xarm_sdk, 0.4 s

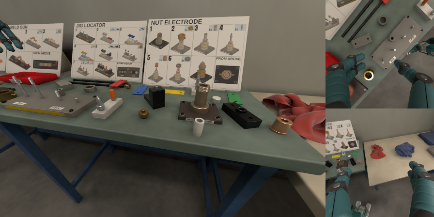R 289 -308 374, 79 18 -59, 23 -97 2, 126, tips 0 -75 146, 12 74 147, -12 74 147. L 195 637 169, 25 -9 -96, -43 -90 -2, 66, tips 0 42 145, 12 -41 146, -12 -41 146. Base. Head 37 31. Camera 179 54 182, 68 52 -52, 61 -80 0
right.set_servo_cartesian([289.0, -307.8, 374.3, 178.1, -54.1, 15.0])
right.set_gripper_position(850)
right.move_thumb(0.0, -74.9, 145.6)
right.move_index(11.5, 73.7, 146.7)
right.move_middle(-11.5, 73.7, 146.7)
left.set_servo_cartesian([195.4, 637.2, 169.2, -178.6, -15.6, -25.6])
left.set_gripper_position(443)
left.move_thumb(0.0, 42.0, 145.4)
left.move_index(11.5, -40.9, 146.4)
left.move_middle(-11.5, -40.9, 146.4)
base.move(0.0, 0.0, 0.0)
head.move(37.2, 31.5)

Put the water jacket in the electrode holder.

right.set_servo_cartesian([289.2, -307.8, 374.2, 178.0, -54.0, 15.0])
right.move_index(11.5, 73.6, 146.8)
right.move_middle(-11.5, 73.6, 146.8)
left.set_servo_cartesian([135.4, 715.1, 156.7, -178.8, -16.8, -18.8])
left.set_gripper_position(444)
left.move_thumb(0.0, 42.2, 145.4)
left.move_index(11.5, -41.2, 146.5)
left.move_middle(-11.5, -41.2, 146.5)
head.move(37.1, 31.4)
